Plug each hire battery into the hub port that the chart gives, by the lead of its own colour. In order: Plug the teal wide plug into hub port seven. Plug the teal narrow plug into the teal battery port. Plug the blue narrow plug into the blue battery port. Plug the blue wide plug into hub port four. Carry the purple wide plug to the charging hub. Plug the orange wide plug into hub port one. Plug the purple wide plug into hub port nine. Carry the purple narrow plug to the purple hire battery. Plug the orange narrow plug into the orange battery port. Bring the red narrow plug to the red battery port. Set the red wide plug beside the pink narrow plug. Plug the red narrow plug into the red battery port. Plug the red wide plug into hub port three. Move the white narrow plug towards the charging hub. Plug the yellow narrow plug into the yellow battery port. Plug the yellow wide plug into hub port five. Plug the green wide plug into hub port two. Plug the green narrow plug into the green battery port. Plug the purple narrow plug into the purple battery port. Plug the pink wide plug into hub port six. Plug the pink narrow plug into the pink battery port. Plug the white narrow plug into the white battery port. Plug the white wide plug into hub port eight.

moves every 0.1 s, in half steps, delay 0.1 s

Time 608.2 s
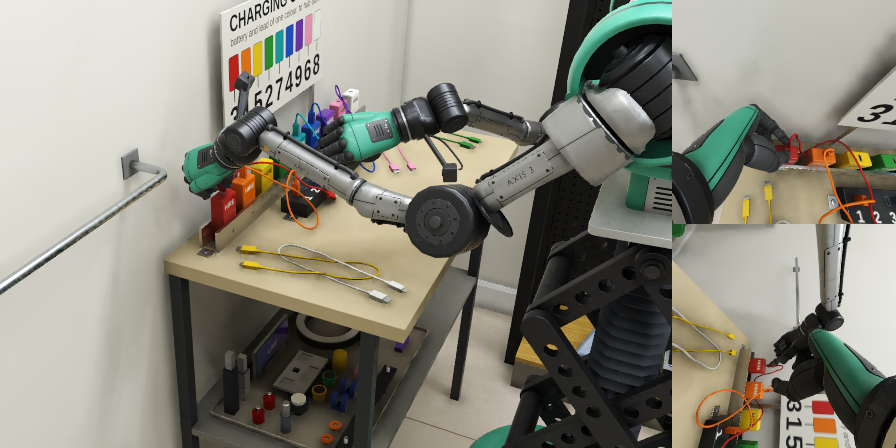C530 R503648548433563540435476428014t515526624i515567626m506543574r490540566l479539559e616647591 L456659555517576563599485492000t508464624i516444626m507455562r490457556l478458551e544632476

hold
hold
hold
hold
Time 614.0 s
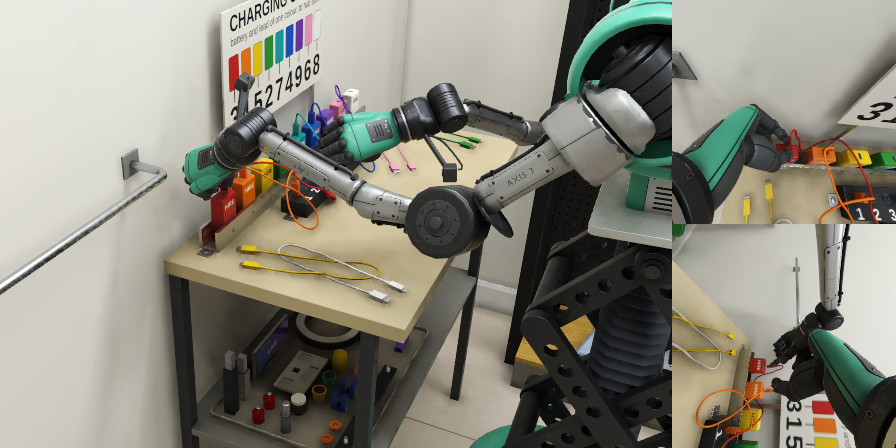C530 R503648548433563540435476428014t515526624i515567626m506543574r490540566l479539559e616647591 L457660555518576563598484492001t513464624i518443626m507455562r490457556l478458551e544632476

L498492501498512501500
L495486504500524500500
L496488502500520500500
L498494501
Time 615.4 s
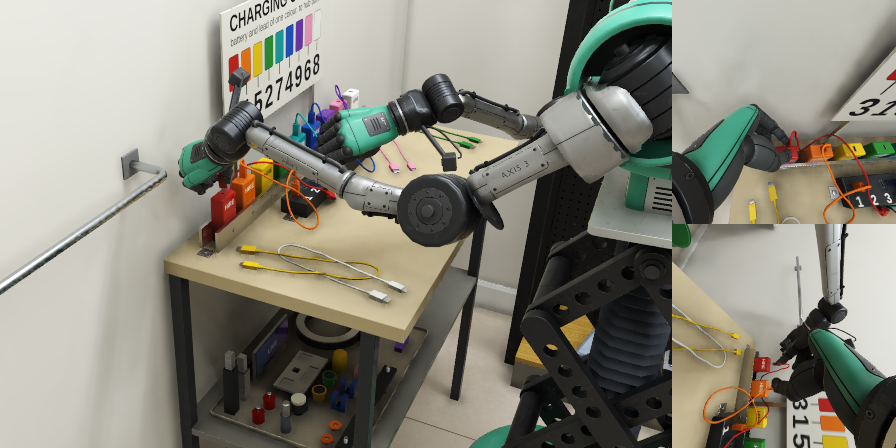C530 R503649550437569536434477429014t515526624i515567626m506543574r490540566l479539559e615646594 L457658555525576560597484480000t511464624i516443626m507455562r490457556l478458551e541628477

R502498534476498471500
R503498536478498470500
R500498535478498470500
R500498535476498471500
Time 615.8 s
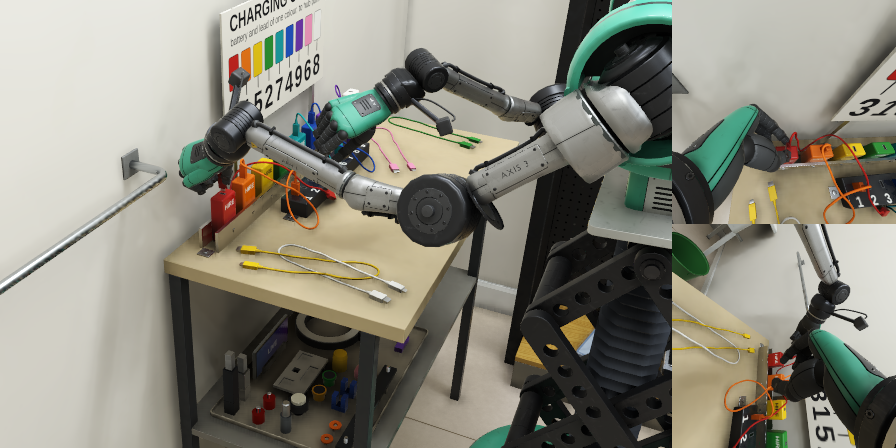C530 R504649557455587521430480432014t515526624i515567626m506543574r490540566l479539559e611642599 L456658555525576560597484480000t509464624i516443626m507455562r490457556l478458551e541628477

R500498535476498471500
R501498537476498471500
R501498537476498471500
R502500534476498469500
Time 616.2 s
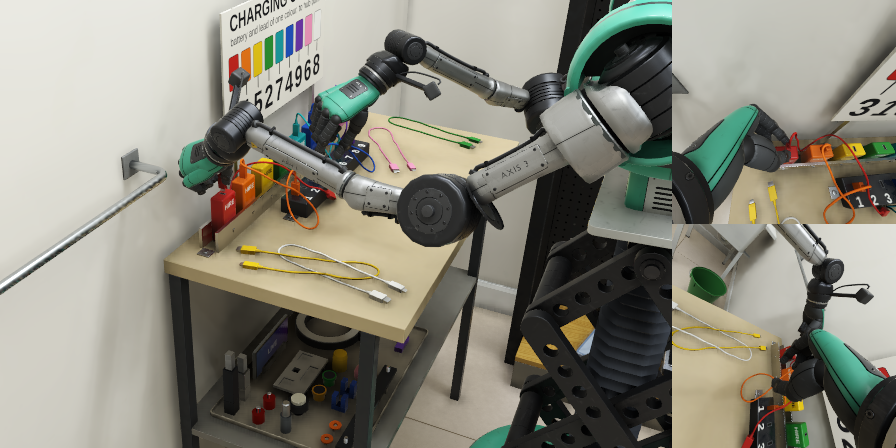C530 R505649564474596505427483434014t515526624i515567626m506543574r490540566l479539559e607638602 L456658555525576560597484480000t509464624i516443626m507455562r490457556l478458551e541628477

R500500535477498468500
R500502535478498470500
R500502535476498471500
R500502535476498471500
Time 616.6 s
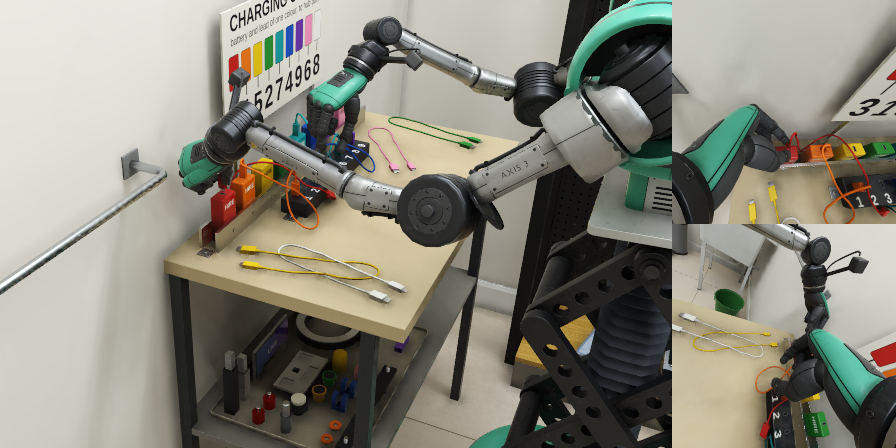C530 R506650571496599487425489435014t515526624i515567626m506543574r490540566l479539559e602634604 L456658555525576560597484480000t509464624i516443626m507455562r490457556l478458551e541628477

R500500535478498470500
R500502535478498470500
R500502535476498471500e469462509
R502504534476498471500e469456514
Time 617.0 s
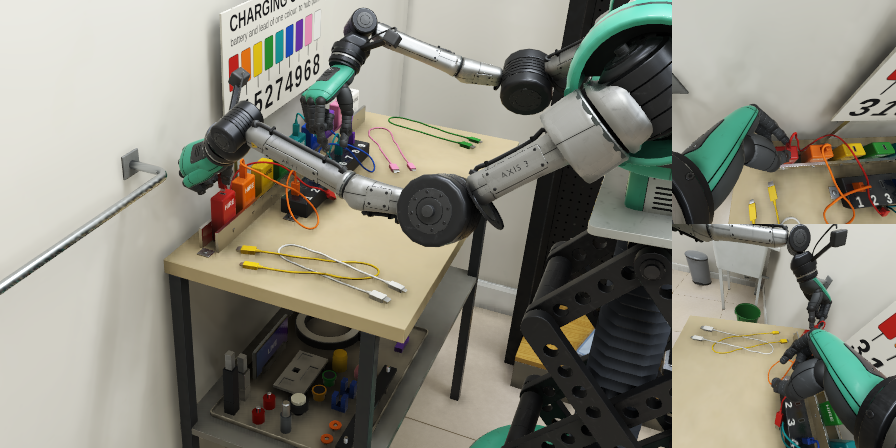C530 R507650578517594470424494436014t515526624i515567626m506543574r490540566l479539559e596628604 L456658555525576560597484480000t509464624i516443626m507455562r490457556l478458551e541628477

R501504537479498472500
R500504535480498474500
R500504530481498476500
R502502523485498480500
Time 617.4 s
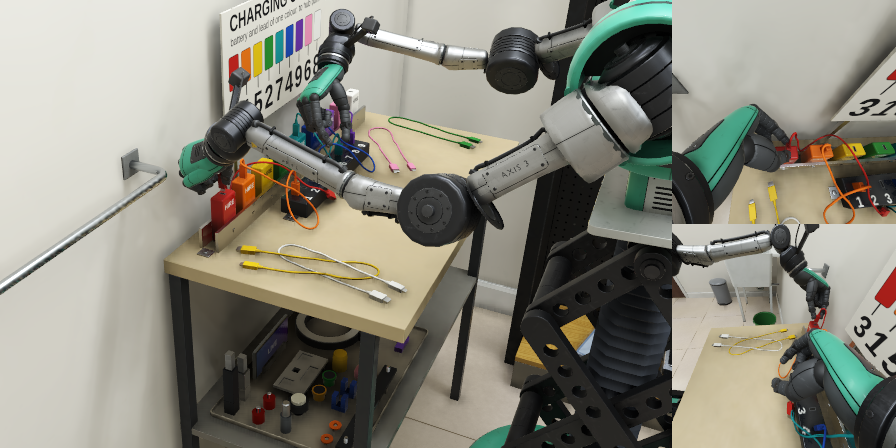C530 R507650585536582456424498435014t515526624i515567626m506543574r490540566l479539559e589619605 L456658555525576560597484480000t509464624i516443626m507455562r490457556l478458551e541628477

R502502514492498486500
hold
R501500502499500498500
hold
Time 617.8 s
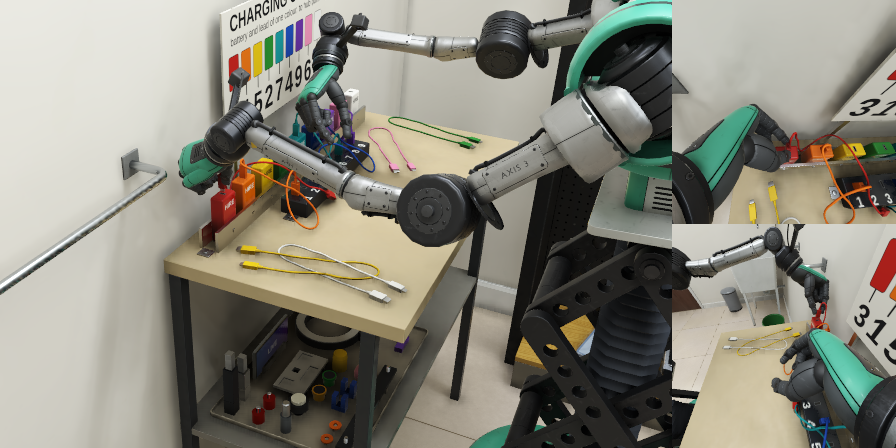C530 R508651587543576452425500434014t515526624i515567626m506543574r490540566l479539559e583611604 L456658555525576560597484480000t509464624i516443626m507455562r490457556l478458551e541628477

hold
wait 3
L502502499503494503500
L504504498505490507500
L505506498505492507500
